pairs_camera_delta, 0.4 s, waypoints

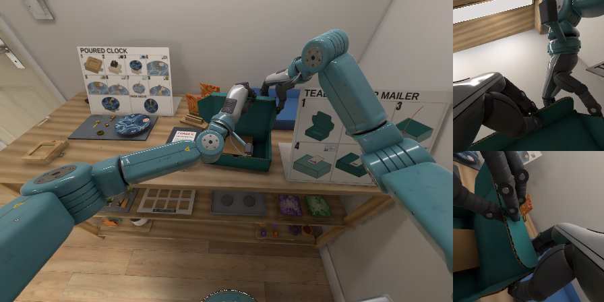R 154 -156 559, 5 62 79, -49 -67 56, 52, tips 17 14 124, 21 81 125, 4 81 125. L 76 -165 507, 51 -34 79, -5 91 42, 0, tips 16 -38 124, 23 -51 126, 4 -52 125. Base. Camera 485, 0 -68 -73

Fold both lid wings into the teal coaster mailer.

R: position x=+6 y=-2 z=+2 rotation rx=-1.3 ry=-0.2 rz=+0.5 grip=-1 thumb thumb_x=+0 thumb_y=+1 thumb_z=+0 index index_x=+0 index_y=+0 index_z=+0 middle middle_x=+0 middle_y=+0 middle_z=+0 | L: position x=+1 y=+0 z=+0 rotation rx=+0.0 ry=+0.0 rz=+0.1 grip=+5 thumb thumb_x=+0 thumb_y=+3 thumb_z=+0 index index_x=+0 index_y=-3 index_z=+0 middle middle_x=+0 middle_y=-4 middle_z=+0 | base forward=+0 left=+0 turn_left=+0.0
